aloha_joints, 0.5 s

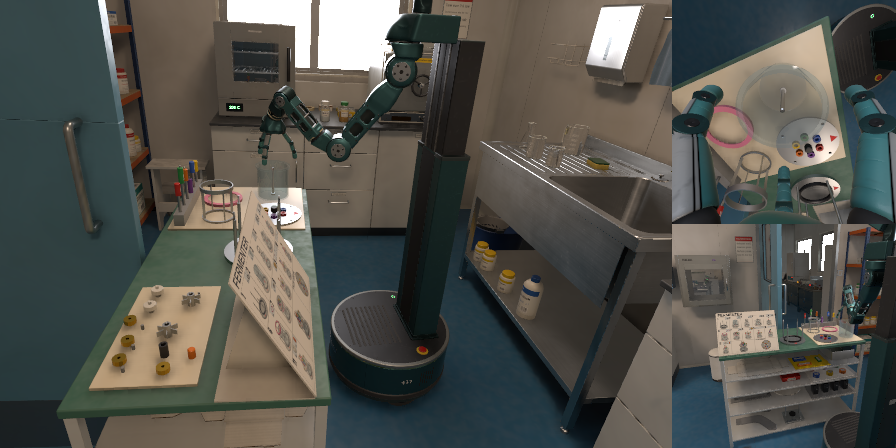R joints 16 29 108 -25 -103 -153, 502 -170 176, 0 0 -100, -56 83 0, 148, tips 0 -84 153, 73 42 153, -73 42 153. Torso joints 688. Base. Camera 597 1453 655, -20 -88 -43, -98 19 5
[0.285, 0.499, 1.893, -0.433, -1.796, -2.678, 1.00, 0.000, -0.084, 0.153, 0.073, 0.042, 0.153, -0.073, 0.042, 0.153, 0.688, 0.000, 0.000, 0.000]

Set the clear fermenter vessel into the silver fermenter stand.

[0.288, 0.457, 1.849, -0.424, -1.717, -2.644, 1.00, 0.000, -0.084, 0.153, 0.073, 0.042, 0.153, -0.073, 0.042, 0.153, 0.688, 0.000, 0.000, 0.000]
